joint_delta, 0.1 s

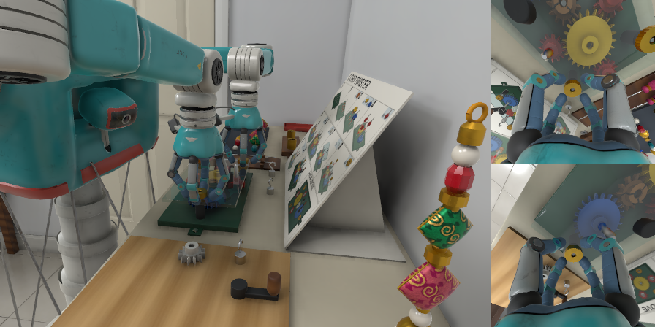R joints 97 49 -84 118 97 -78 79, 379 -116 63, 0 1 -100, 99 16 0, 33, tips 0 -24 123, 23 0 122, 0 23 123, -24 0 123. L joints 88 40 -71 109 -89 90 -77, 403 85 66, 0 1 -100, -96 -28 0, 35, tips 0 25 123, 24 0 123, 0 -24 123, -24 0 123. Torso joints 338. Base. Camera 595 -604 314, -24 91 -34, 96 27 3

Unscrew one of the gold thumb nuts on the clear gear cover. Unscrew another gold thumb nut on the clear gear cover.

R504501494501500504800497t500503501i497500501m500497501r503500501 L497498503500496503206496t500496500i497500501m500503501r505500500 B500500500
